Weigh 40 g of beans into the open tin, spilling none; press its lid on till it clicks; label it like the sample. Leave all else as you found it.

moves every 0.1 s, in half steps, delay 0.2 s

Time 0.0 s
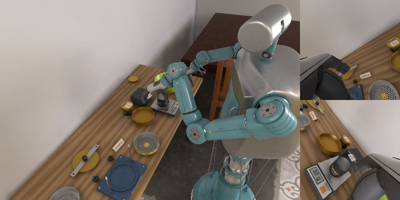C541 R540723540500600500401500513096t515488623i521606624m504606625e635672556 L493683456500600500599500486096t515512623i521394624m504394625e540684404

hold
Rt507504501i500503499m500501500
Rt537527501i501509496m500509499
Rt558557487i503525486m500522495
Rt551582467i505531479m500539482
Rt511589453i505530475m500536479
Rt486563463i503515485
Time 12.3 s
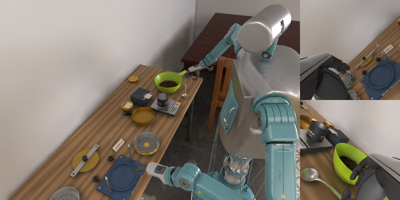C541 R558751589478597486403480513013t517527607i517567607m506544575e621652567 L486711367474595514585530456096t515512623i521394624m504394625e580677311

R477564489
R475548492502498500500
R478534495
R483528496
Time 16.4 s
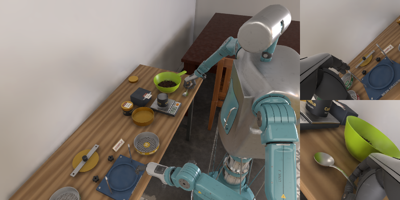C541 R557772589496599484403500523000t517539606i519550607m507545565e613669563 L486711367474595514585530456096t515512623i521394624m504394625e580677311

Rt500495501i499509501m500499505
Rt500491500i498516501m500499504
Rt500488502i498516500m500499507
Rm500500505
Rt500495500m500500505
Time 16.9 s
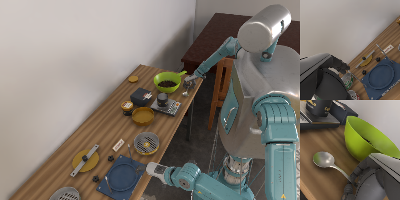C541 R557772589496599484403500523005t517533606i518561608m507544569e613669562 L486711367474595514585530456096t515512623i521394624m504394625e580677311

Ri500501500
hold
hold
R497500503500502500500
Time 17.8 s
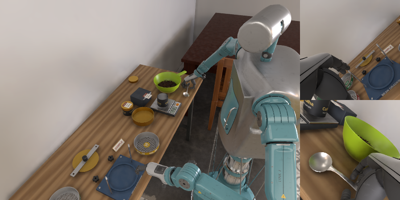C541 R555771590494599484403499525015t518526606i517568608m507544574e613670562 L486711367474595514585530456096t515512623i521394624m504394625e580677311

hold
R498500500
hold
hold
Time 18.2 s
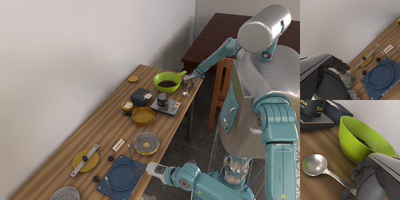C541 R553771591493598484404497527015t518526606i517568608m507544574e612670562 L486711367474595514585530456096t515512623i521394624m504394625e580677311

R501500498501498506500
R501500498503498514500
R506500499504498524500
R506500501505498530500
R506502499504498526500
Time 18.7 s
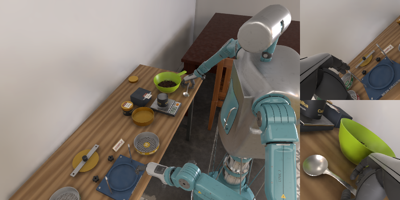C541 R553771591483598486404487526015t518526606i517568608m507544574e616673560 L486711367474595514585530456096t515512623i521394624m504394625e580677311

R504500499504498517500
R502500500502498510500
hold
hold
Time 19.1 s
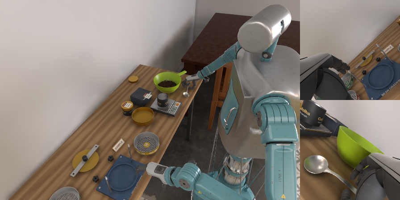C541 R554771591470595489407473524015t518526606i517568608m507544574e619679557 L486711367474595514585530456096t515512623i521394624m504394625e580677311

R500500500
Rt500502500i500497500
Rt500505500i500495500
hold
Ri501495500
Rt500502500i501495500
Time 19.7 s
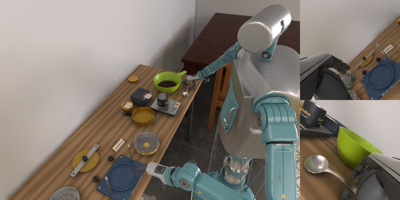C541 R554771591470595488407473524011t518529606i518565608m507544574e619679556 L486711367474595514585530456096t515512623i521394624m504394625e580677311

Ri501495500
Rt500502500i500495500
Rt500503500i500495500
Rt500504500i500495500
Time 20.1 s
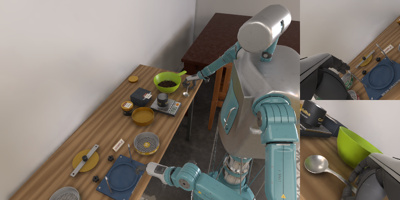C541 R554771591470595488407473524005t518532606i519559608m507544574e619679556 L486711367474595514585530456096t515512623i521394624m504394625e580677311

Rt500504500i501495500
Rt500499500i500499500
Rt500501498i500498498m500500498
Rt501502498i501497497m500500497
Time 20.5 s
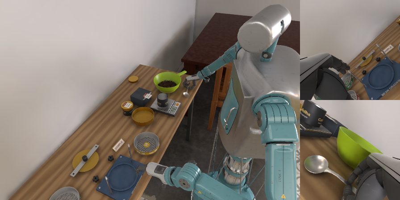C541 R554771591470595488407473524000t517534606i519555608m507544574e619679556 L486711367474595514585530456096t515512623i521394624m504394625e580677311

Rt501504498i501496498m500500497
Rm500500497
Rt500503499m500500497
Rm500500497
R500500500m500500497
R500494500
R502486500m500500497
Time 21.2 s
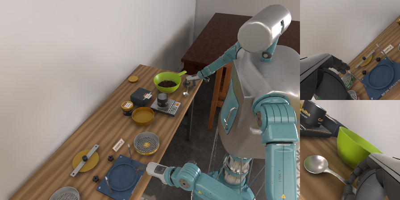C541 R554771591470595488407473524000t518535606i519554608m507544569e619679557 L486711367474595514585530456096t515512623i521394624m504394625e580677311

R508472498t500503500i500497499
R510458498t500503499m500501498
R513444493505500497500
R512438483511498493500
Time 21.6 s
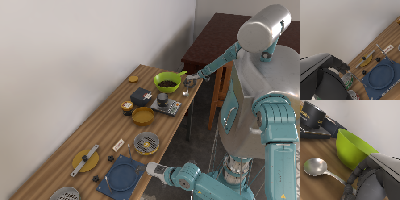C541 R555766590470595489407473524000t518536606i519553608m507544566e623672559 L486711367474595514585530456096t515512623i521394624m504394625e580677311

R506442464516494490500
R500452449519492487500
R495452435523492484500
R485444419527492483500
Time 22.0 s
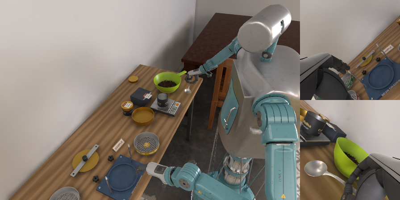C541 R557754585476597497405477519000t518536606i519553608m507545565e633658562 L486711367474595514585530456096t515512623i521394624m504394625e580677311

R469434407529492483500
R450434403525492486500e511522487
R432438407519494487500
R418444415516496488500
